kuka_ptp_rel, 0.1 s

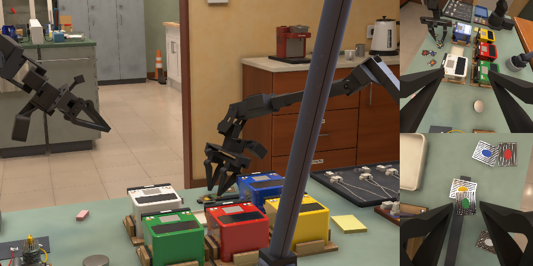R joints 34 42 65 19 64 107, 493 -103 26, -3 33 -94, 98 18 3, 40. L joints 20 -5 104 50 73 102, 351 203 250, -8 -75 -66, -99 -1 13, 66. Camera -676 387 494, 91 -35 -25, -36 -93 -2

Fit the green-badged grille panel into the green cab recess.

R: PTP_REL {A1 -0.06, A2 0.18, A3 -0.46, A4 0.07, A5 0.18, A6 -0.06}
R: GRIP(40.3)
